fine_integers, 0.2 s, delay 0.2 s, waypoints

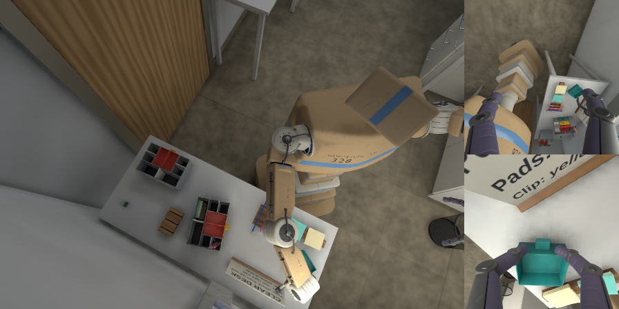R 486 -274 41, -6 16 -99, -93 -36 0, 42, tips 0 -30 146, 0 29 147. L 371 213 383, -9 -27 -96, 90 -43 3, 126, tips 0 75 146, 0 -74 147. Base. Camera 314 -507 1316, -30 5 -95, 17 99 0
48645,-27352,4133,-25007,17237,2176,4194,0,-2970,14581,0,2883,14653,37056,21250,38334,24925,15658,-3335,12610,0,7455,14602,0,-7402,14657,0,0,0

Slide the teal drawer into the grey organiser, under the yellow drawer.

48709,-27427,2599,-24908,17358,2100,4170,0,-2977,14579,0,2894,14647,37091,21236,38326,24978,15686,-3298,12610,0,7455,14602,0,-7402,14657,-2,-7,5
